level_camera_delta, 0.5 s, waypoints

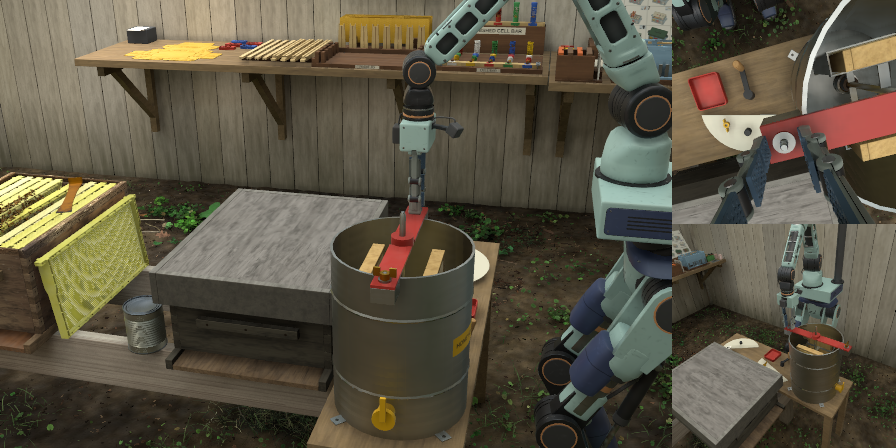R 159 612 1515, 0 100 0, -26 0 -97, 34. Base. Camera 1000, -1 40 92, 100 2 0

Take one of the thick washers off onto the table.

R500502500500501501466 B500500500
